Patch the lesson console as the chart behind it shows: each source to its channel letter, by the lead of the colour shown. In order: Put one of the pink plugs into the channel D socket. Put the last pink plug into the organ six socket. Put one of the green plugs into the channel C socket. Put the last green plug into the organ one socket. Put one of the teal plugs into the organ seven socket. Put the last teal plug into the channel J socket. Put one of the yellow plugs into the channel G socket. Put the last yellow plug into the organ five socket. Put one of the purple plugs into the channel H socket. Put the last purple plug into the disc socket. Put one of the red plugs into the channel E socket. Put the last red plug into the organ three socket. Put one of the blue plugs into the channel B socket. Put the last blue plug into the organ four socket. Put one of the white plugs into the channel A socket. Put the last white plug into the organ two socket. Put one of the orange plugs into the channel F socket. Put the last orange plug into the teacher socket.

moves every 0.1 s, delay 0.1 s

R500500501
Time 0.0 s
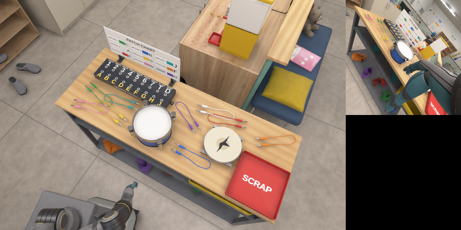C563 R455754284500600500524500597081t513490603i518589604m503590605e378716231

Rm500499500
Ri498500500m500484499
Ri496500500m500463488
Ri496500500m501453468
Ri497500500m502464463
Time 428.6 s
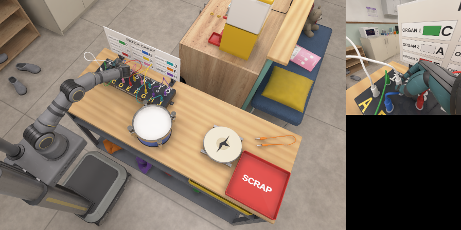C563 R404792484431570516524502597002t512528604i513548606m506538552e383730398

Rt502514496i503487495
hold
Ri502486495
hold
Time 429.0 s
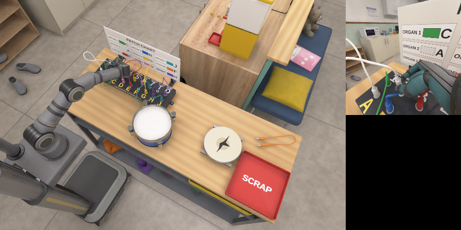C563 R404791484430570516524502597003t512527605i515548606m506538552e383729398

hold
hold
hold
hold
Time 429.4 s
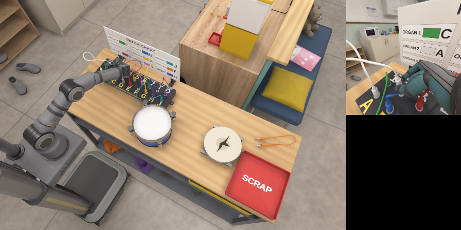C563 R404791484430570516524502597003t512527605i513548606m506538552e383729398

hold
R501503499499500500500
R501506498499500501500
R501508498
R501508498499500501500
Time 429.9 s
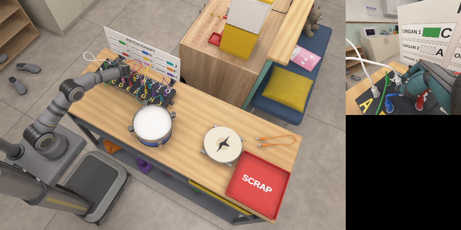C563 R404792484430570516524503597003t512527605i513548606m506538552e383730398

R501506499
Rt502516495i503484494
Rt502519493i503482492
Rt502521492i504479491
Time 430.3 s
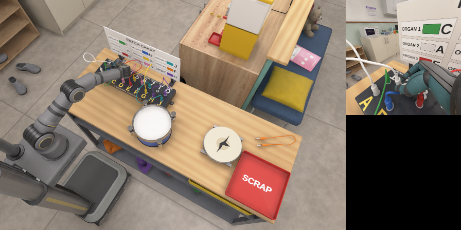C563 R404793483430569515524503597003t513527605i514548606m506538552e383731398

Rt502524490i502477489
Rt502526489i500475487
Rt503528487i504473485
R500503500
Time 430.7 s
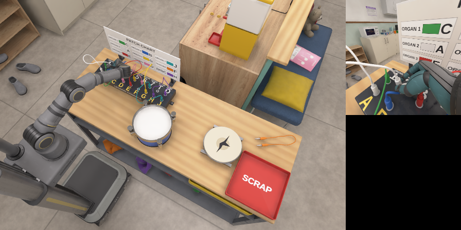C563 R404793483430569515524503597003t512528605i514548606m506538552e383731398

hold
hold
R500497500
R501492500
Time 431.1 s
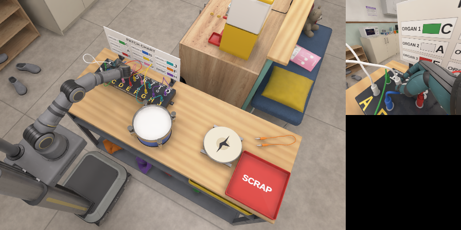C563 R404793483430569515524503597002t512528605i515548606m506538552e383731398

R501491500
Rt505525490i504475488
Rt504517494i502483493
Rt504514496i501486495
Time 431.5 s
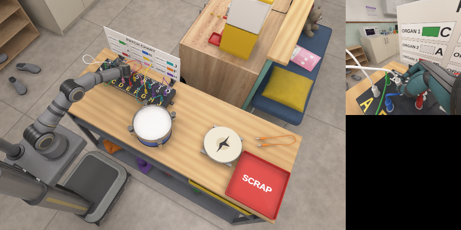C563 R404791483430570515524504597002t509528604i514548606m506538552e383730398

hold
hold
Ri503485494
hold
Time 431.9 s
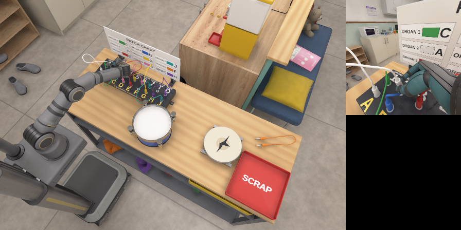C563 R404791483430570515524504597003t510528605i513548606m506538552e383730398

hold
hold
hold
hold
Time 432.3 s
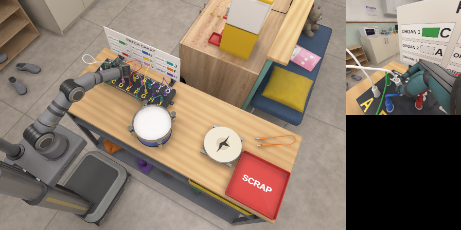C563 R404791483430570515524504597003t510527605i515548606m506538552e383730398

hold
R499503500498500502500
R499506500496500503500
R499508500495500503500
R500508500
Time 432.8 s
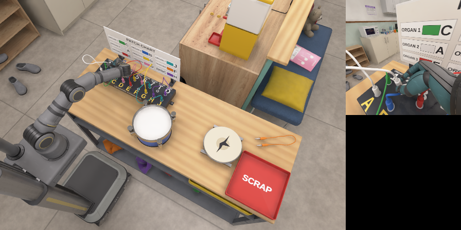C563 R404792483428569513524507597003t510527605i515548606m506538552e383731398

R500505500
R500504499500500500500
Rt504518494i502483493
Rt504521492i502480491
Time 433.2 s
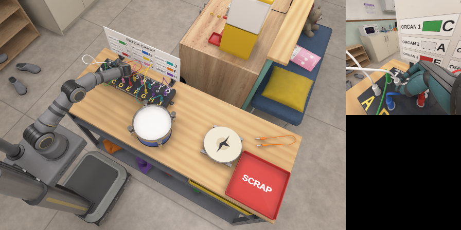C563 R404793483428568512524508597003t511527605i515547606m506538552e383732399

Rt504524491i503478490
Rt505526489i504476488
Rt505528488i504474486
Rt505529487i505473485
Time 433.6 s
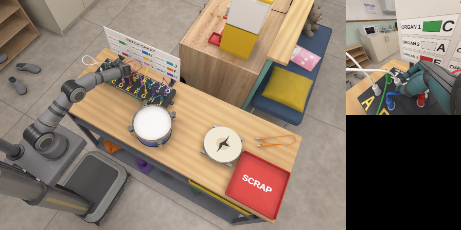C563 R404793483428568512524508597003t510527605i514547606m506538552e383732399

hold
R501499500
R501493500
R501491500
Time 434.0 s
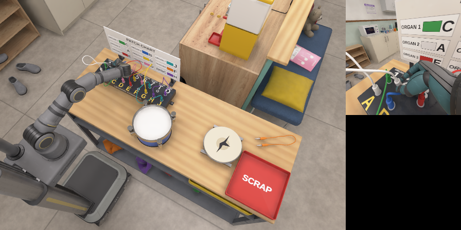C563 R404793483428568512524508597002t509528605i514547606m506538552e383732399

Rt506525489i504476488
Rt506518494i503484493
Rt506515496i502486495
hold
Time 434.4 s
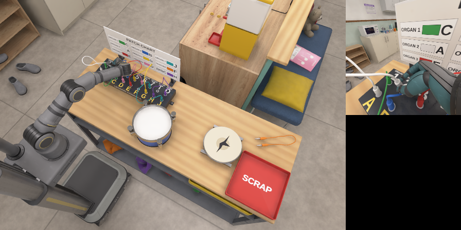C563 R404791483428568512524508597002t508528604i516547606m506538552e383731399

hold
hold
hold
hold
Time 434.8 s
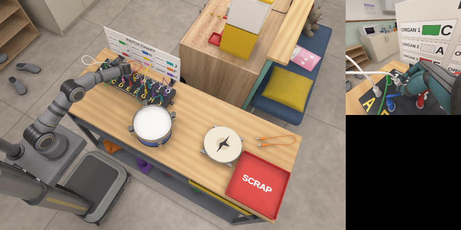C563 R404791484428568512524508597003t509528605i515548606m506538552e383731399

hold
R501500500495500502500
R502502501490500505500
R502504502489500505500
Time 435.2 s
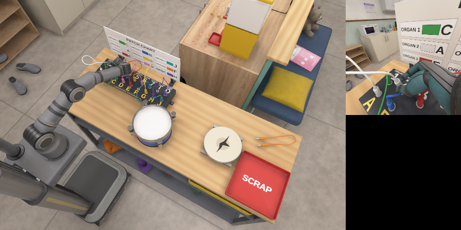C563 R404791483427568510524511597003t509528605i515548606m506538552e383731399

R501506502491500504500
R500507501
R500507500
hold
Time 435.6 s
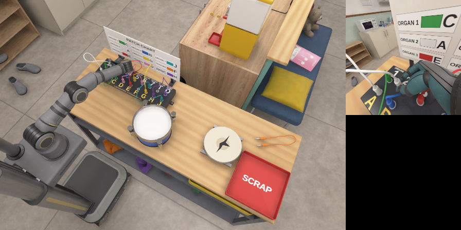C563 R404793484424565504523521595003t509528605i515548606m506538552e384738401

Rt504517494i501483493
Rt504520493i502480492
Rt505523491i504478490
R501503499t506526490i505476489
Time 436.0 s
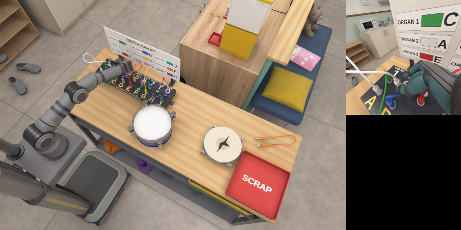C563 R404793484424565504523521595003t509527605i513547606m506538552e384739401

Rt506528488i505474486
R501499499t506530487i505472485
R501494499
R501491499
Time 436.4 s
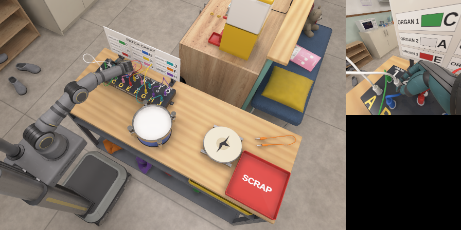C563 R404793484424565504523521595002t509527605i514546606m506538552e384739401

Rt507528488i504475487
Rt507520493i503482492
Rt507516495i502486494
hold
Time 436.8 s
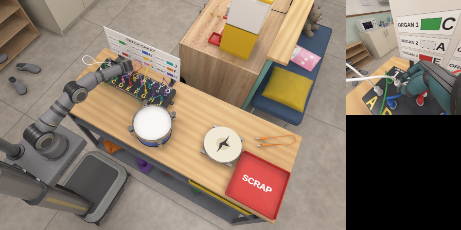C563 R404791484424565504523521595002t507528605i513547606m506538552e384737401

R500499500
hold
hold
hold
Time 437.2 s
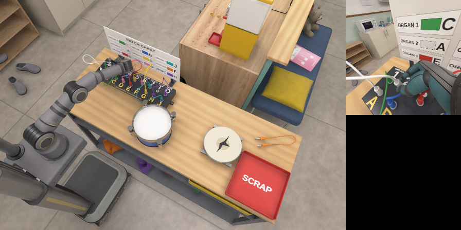C563 R404791484424565504523521595002t508528605i516547606m506538552e384737401

R500499500
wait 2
R499501502497500504500
R499502503494500507500
R499505503494500507500
R499507501495500505500
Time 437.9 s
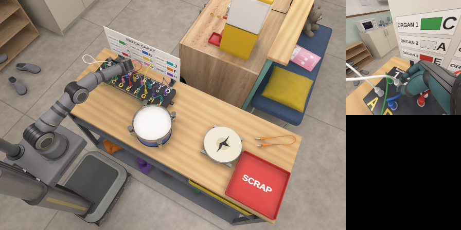C563 R404791484422563502523524594002t508528605i516547606m506538552e384740401

R499507500
R500507500499500502500
hold
hold
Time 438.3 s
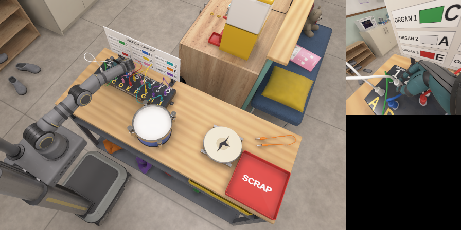C563 R404793485420560500521529593002t508528605i516547606m506538552e385747402

hold
hold
hold
R501501500498505502500
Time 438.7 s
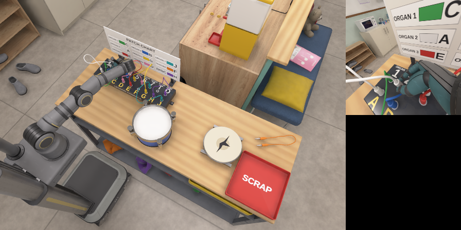C563 R404794485419559500521529593002t508528605i516547606m506538552e386749402

R502502500496510504500
R503503500495514505500
R503504500495515506500
R503506500496511504500
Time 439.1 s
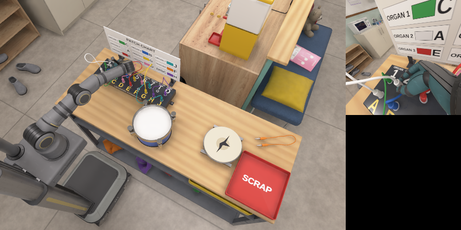C563 R404794485417556506529534589002t508528605i516547606m506538552e385744402

R502508500
R501508500
hold
R500505499t506519494i501482493
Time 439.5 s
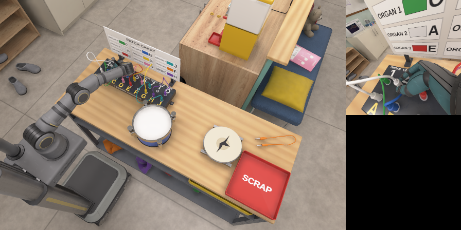C563 R405796485416554511535537586002t509527605i516547606m506538552e385742402

Rt505520493i501481492
Rt505515495i501487494m500499503
Rt506505498i501499498m500499506
Rt505498499i499507499m500499508
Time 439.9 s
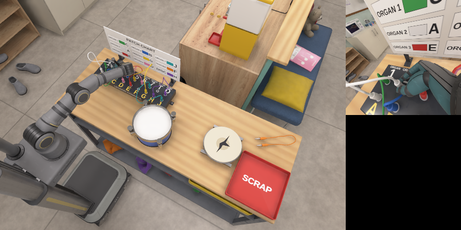C563 R405797486416554511535537586003t508527605i514547606m506538554e385742402

R501501499t505497500i498508500m500499507
Rt504496500i498507500m500499504
Rt503497500m500500502
Ri500501500
